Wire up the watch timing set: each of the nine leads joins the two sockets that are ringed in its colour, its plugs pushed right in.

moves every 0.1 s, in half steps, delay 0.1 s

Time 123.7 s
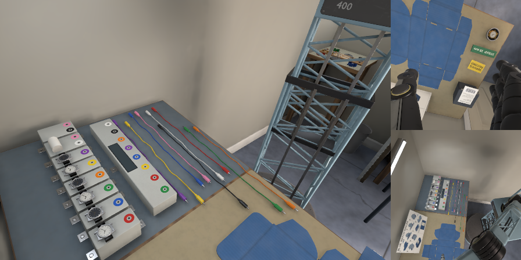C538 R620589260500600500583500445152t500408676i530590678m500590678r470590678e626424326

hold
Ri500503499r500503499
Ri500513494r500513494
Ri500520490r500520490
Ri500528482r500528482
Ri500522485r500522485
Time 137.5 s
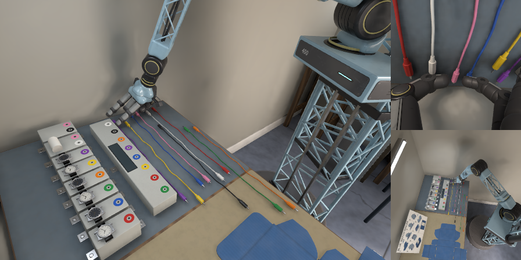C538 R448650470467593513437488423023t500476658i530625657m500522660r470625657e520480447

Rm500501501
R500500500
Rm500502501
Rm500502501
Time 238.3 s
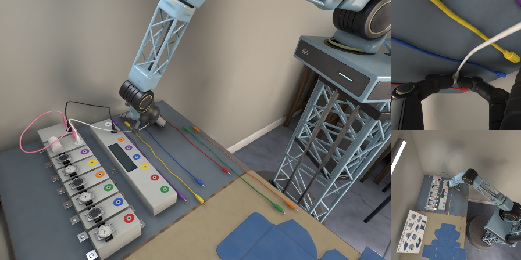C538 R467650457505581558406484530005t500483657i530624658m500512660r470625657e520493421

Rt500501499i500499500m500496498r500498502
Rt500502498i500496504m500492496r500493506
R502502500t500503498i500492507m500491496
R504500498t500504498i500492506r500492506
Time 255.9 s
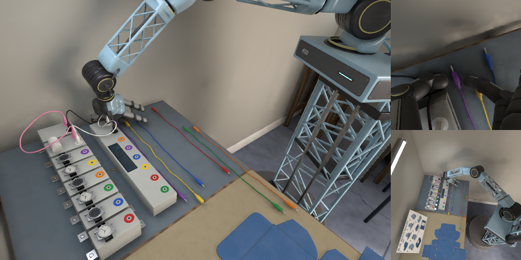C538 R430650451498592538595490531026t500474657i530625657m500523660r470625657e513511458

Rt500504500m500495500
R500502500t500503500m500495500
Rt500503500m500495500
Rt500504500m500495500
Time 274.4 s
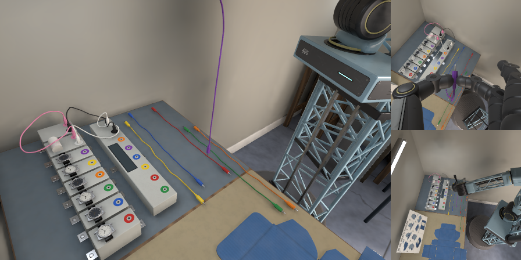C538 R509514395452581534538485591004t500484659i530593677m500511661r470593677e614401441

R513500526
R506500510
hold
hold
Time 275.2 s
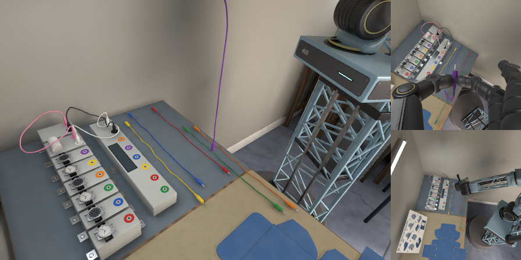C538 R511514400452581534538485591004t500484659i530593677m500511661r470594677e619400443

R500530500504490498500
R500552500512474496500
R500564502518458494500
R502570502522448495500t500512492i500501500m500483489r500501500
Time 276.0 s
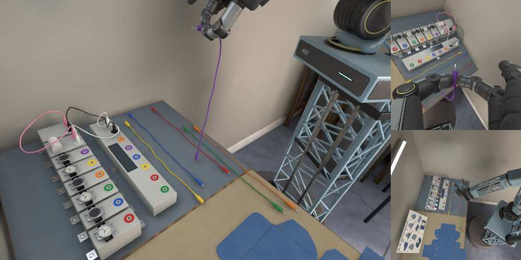C538 R511536400442578525489462592004t500484658i530595676m500511661r470595676e611402442

R494556504522450497500t500521484m500469475
R492556504524450499500
R492554504524450501500e452514505
R488554504524450499500
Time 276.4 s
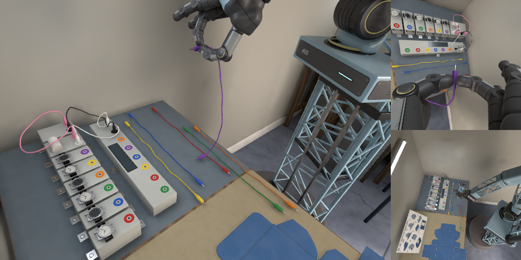C538 R509548401437576516457448574004t500484658i530595676m500511661r470595677e603404441

R484552508524450499500
R482548508524450503500
R482546508526450505500
R480546505526450505500
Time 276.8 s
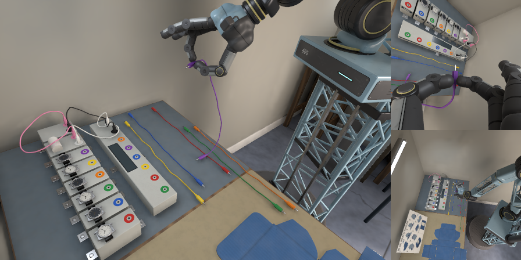C538 R506559401433574506435437543004t500484658i530595676m500511661r470595677e592407442

R476546507526450505500
R474544509524450505500
R472540509524452507500
R472540509526452509500
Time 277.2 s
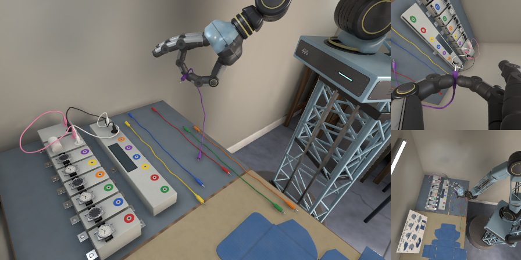C538 R501568402431572494428431505004t500484658i530595676m500511661r470595677e580413445

R470540507526452511500
R468540509524452511500e439538534
R468538509524452513500e443538539
R468538509526450513500e447538537
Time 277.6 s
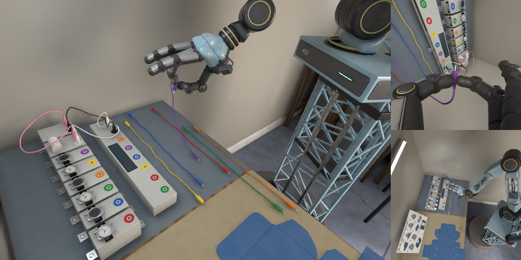C538 R494576404430569483438429468004t500484658i530595676m500511661r470595677e567420450

R468538509526450513500
R468538509524452515500
R468538509524454517500
R468538509524452517500
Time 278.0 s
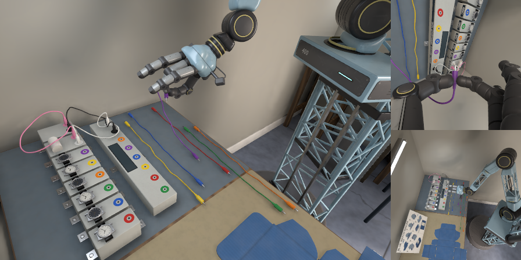C538 R488585405432567470462433436004t500484658i530595676m500511661r470595677e557428456

R468538507522452517500
R468540511522452519500
R466540511522454519500
R466540509521454521500
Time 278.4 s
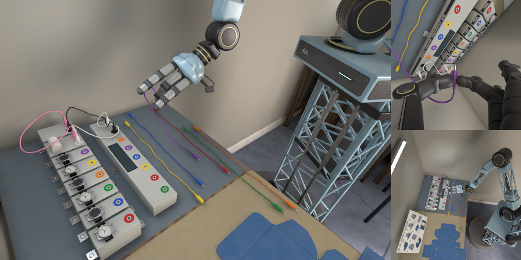C538 R481593406436564458496443418004t500484658i530595676m500511661r470595677e548437462

R466540509521454523500
R466542509519452525500
R464544509519454525500e463556537
R464544509519454525500e465556533
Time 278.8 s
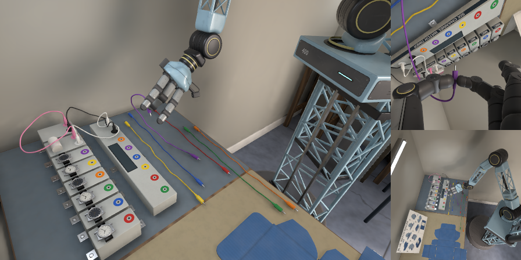C538 R474601407442561446534458416004t500484658i530595676m500511661r470595677e540447468

R464544507517454524500
R464546503515454526500
R464550503515454528500
R462554499515454528500
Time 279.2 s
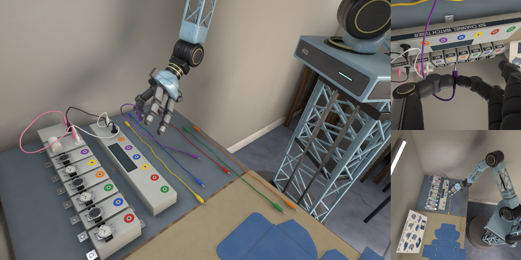C538 R466611408450558436566478429004t500484658i530595676m500511661r470595677e532459474

R464554493513456528500
R468554487511460526500
R472552483511466524500
R480542481508478516500
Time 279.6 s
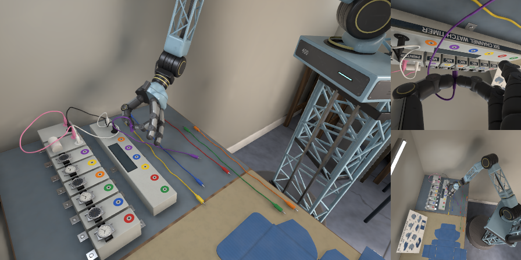C538 R459622406461556427588499452004t500484658i530595676m500511661r470595677e525474474

R488532484
R496516488
R498504494500500500500t500519486i500498501m500473480r500498501
Rt500516489i500494502m500477485r500495502
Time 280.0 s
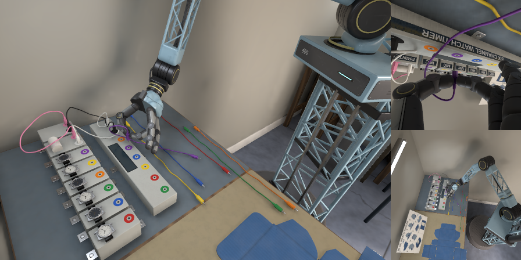C538 R457628403463556426591505458004t500484658i530595676m500511661r470595677e521482471

Rt500512492m500482489
R500502502t500511493i500497501m500485491r500497501
R500514500494502498500i500502499r500500499
R500528498490502494500i500503499r500502499
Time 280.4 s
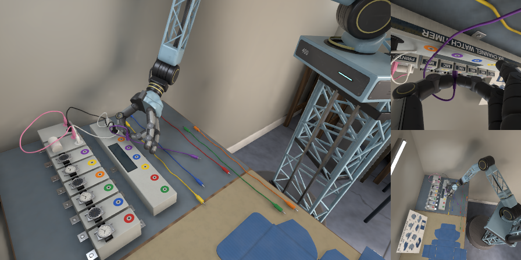C538 R457628403463555425591504458004t500484658i530590678m500511661r470590678e521482471

R500526498t500512492i500504499m500483489r500503498
R500514500t500511493i500503499m500485491r500503499
R502508500
R500508500
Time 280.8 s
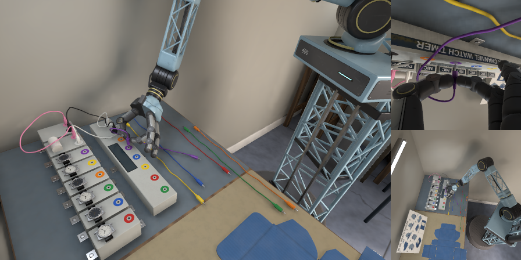C538 R457633403464553423591500458004t500484658i530594677m500511661r470593677e520487472

R498508500
R500506500
Rt500512492m500483489r500501500
R500502500r500500499
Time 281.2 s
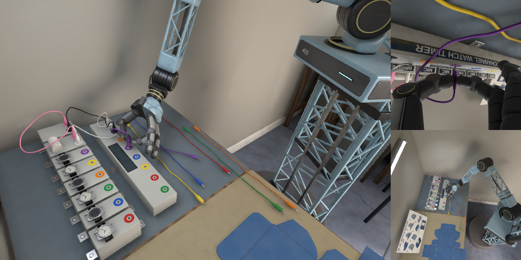C538 R457634403464553423590500457004t500484658i530594677m500511661r470594677e519489472

hold
Rt500514491m500480487
Rt500511493i500499500m500484490r500500501
R500504500r500500501
R500508500i500501500
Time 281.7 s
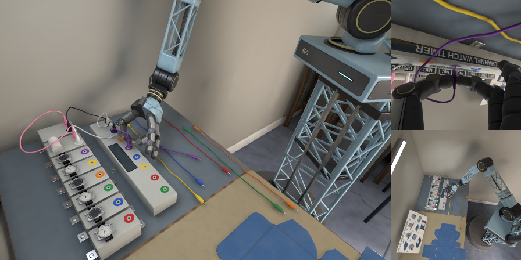C538 R457634403464553424590500457004t500484658i530594677m500511661r470594676e519489472

R500510500t500512492m500483489
R500508500t500514491m500480487r500501500
R500506500t500516489m500477484
Rt500518488m500474481
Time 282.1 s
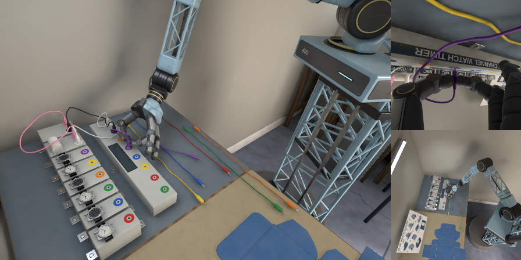C538 R457635403464553423590500457004t500484658i530595677m500511661r470594677e519490472

Rt500519486m500471478
Rt500521484m500468475
Rt500517489m500475482
R500502500t500506497m500490495
R500500500500502500500t500499500m500500501
Rm500501500
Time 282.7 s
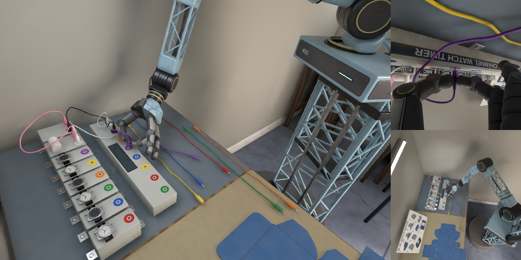C538 R457635403464553424590500457004t500484658i530595677m500511661r470595677e519490472

R500498500t500499500
R500492500t500498500m500502500
R500486500t500496500m500504500
R500482498t500496500m500505500e506484506
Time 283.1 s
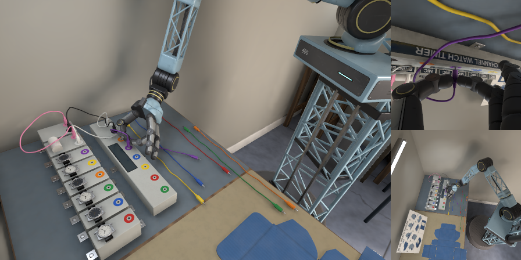C538 R457635403463553424590500457006t500482658i530595677m500512661r470595677e519489472

R498480494t500498500i500513493m500505499r500513493
R494486490t500501500i500520488m500503499r500520488
R492494488i500522486m500501499r500522486
Ri500516489r500516489
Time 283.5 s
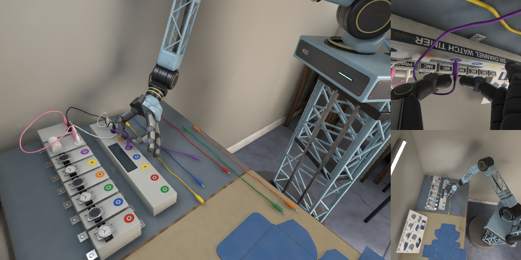C538 R456631402463553424590500457013t500480658i530608669m500517661r470609669e520487472

R498500496i500512491r500511491
Ri500507494r500507494
Ri500504496
Rt500502500i500502498m500498500
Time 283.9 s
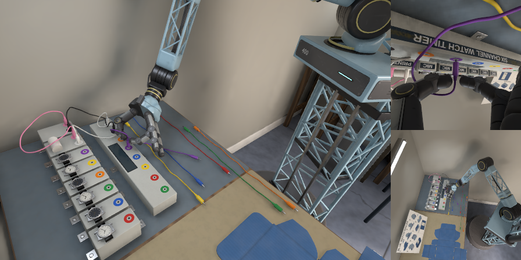C538 R456631401463553424590500457012t500481658i530623659m500517660r470623659e520487471

Rt500505500m500495500
Rm500495500r500501499
Rt500505500m500495500
Rt500504500m500495500
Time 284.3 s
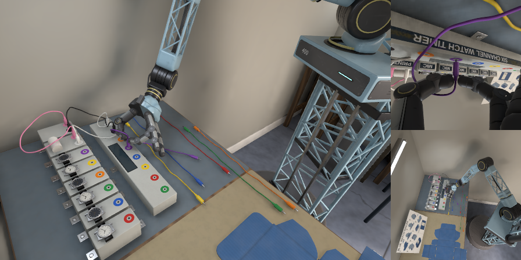C538 R456631401463553424590500457005t500485658i530625657m500513660r470624657e520487471

R500502500t500499499m500499499
R500508500t500507495i500497503m500487492r500497503
R500514500t500515490i500493506m500475483r500493506
R500518500t500521486i500493506m500468476r500493506
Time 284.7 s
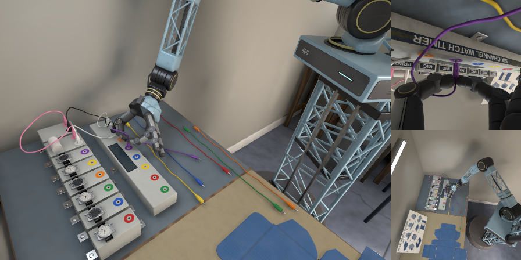C538 R456632401463553424590500457001t500486657i530624658m500510659r470624658e519487471

R500520500i500492506r500492506
R502524502t500519488i500492506m500470478r500492506
R502526502i500492506r500492506
R502526502i500492505r500492505
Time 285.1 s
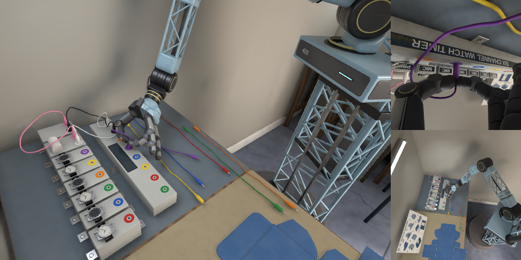C538 R455634400463553424590501457000t500488656i530614666m500510658r470614666e519489471

R502530502i500492505m500470479r500492505
R504532502i500492505r500492505
R504534502i500492505r500492505
R504536504i500493504r500492504
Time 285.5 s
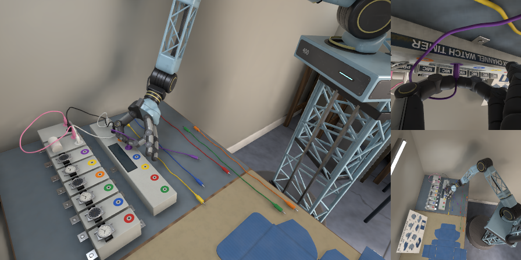C538 R455634400463553424590501457000t500488655i530605672m500510658r470605672e519490471

hold
hold
R504522502t500515492i500502499m500473483r500501499
R502508500t500505498i500512493m500487493r500513493
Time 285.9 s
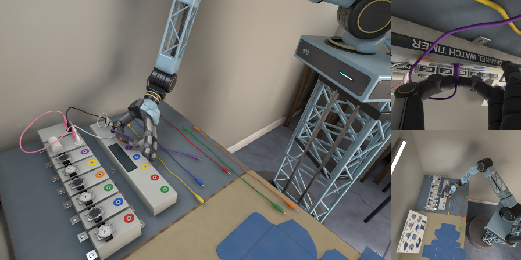C538 R455634400463553424590501457000t500488655i530599675m500510657r470598675e518490470

R500500500t500493502i500516490m500505501r500517490
R500492502t500489503i500522484m500511502r500521487
R504470510t500489503m500513502r500515489
R509442522t500492502r500511491
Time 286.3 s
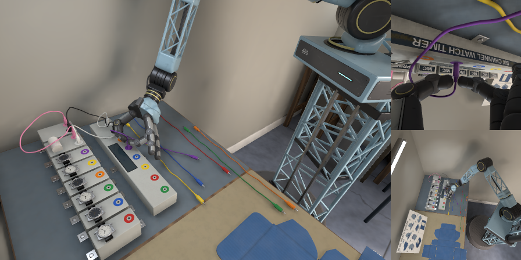C538 R455633400463554424590500457011t500481657i530618663m500516659r470616664e519488470

R523418541500500502500t500497501i500504496m500504501
R533410551500502500500m500500501
R537424543498516488500m500499500
R535448527497530476500t500501500e540428513
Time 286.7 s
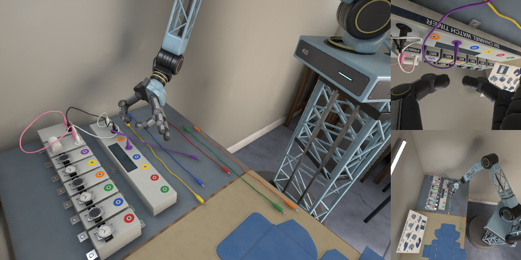C538 R460616409462554425589500454022t500476658i530624657m500522661r470624657e525473474

R532468511495540470500e534438505
R530476509495544468500
R530482507497544466500
R530486503497544464500
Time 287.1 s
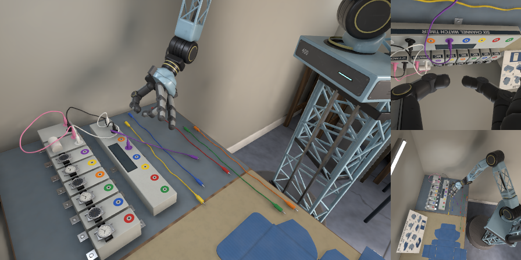C538 R467609412454561435570480431021t500477658i530624657m500521660r470624657e533460475

R528488501497546466500
R528490499499548468500
R530492497499548468500
R530494497499548468500
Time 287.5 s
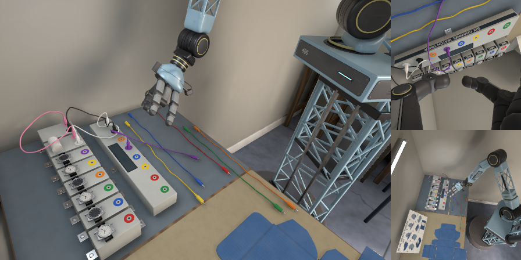C538 R473607413450571451536465414021t500477658i530624657m500521660r470624657e538450468

R528496497499548470500
R526498495501548470500
R526500493501548470500
R524498493501550472500
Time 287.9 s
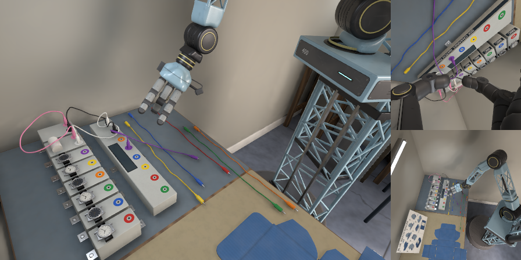C538 R479607413453582467496460408021t500477658i530624657m500521660r470624657e543442456

R524500495501550472500
R522500493503550474500
R522504493503550474500
R522502491503552474500
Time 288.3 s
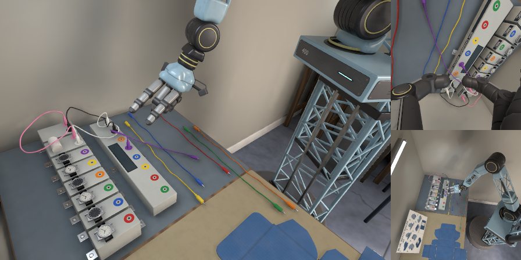C538 R484607412461590483456465417021t500477658i530624657m500521660r470624657e548437441

R522502493503552474500
R520502493505550474500
R520504495505550476500
R520504493505552478500
